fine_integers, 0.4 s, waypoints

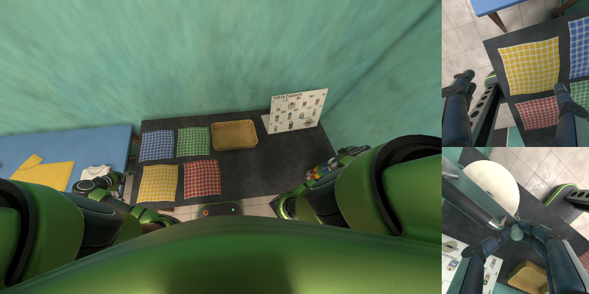R 284 -615 289, 0 0 -100, -67 75 0, 9, tips 0 -14 145, 12 12 146, -12 13 147. L 298 471 229, 0 0 -100, 94 -35 0, 126, tips 0 75 145, 12 -74 147, -12 -74 147. Base. Camera 93 -7 1027, 43 -5 -90, -11 -99 0
28357,-61535,28907,11206,-29339,-61,902,0,-1351,14455,1152,1220,14595,-1151,1300,14677,29775,47089,22909,25761,17965,9,12610,0,7519,14543,1151,-7408,14653,-1151,-7408,14653,0,0,0

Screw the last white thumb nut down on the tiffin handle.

28361,-61564,28941,10620,-29520,41,1393,0,-1655,14490,1152,1519,14605,-1152,1600,14690,29783,47057,22926,25763,17965,5,12610,0,7519,14542,1151,-7410,14652,-1152,-7410,14652,-3,5,1
